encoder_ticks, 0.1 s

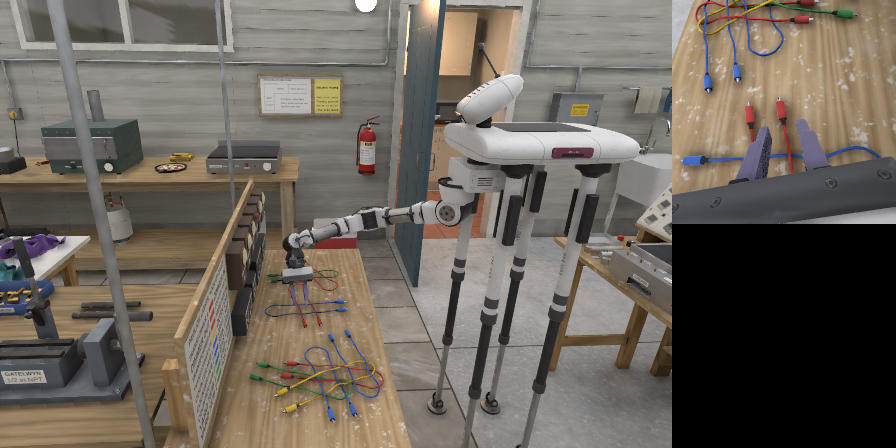R joints 44 71 -88 76 -70 73 -74, 808 99 68, -11 64 -76, 99 17 1, 32. Torso joints 675. Base. Camera 806 1383 889, -9 -92 -37, -100 9 1
2545,2861,1050,2918,1253,2883,1208,32,675,0,0,2048

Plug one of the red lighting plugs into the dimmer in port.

2541,2856,1044,2922,1246,2873,1215,32,675,0,0,2048
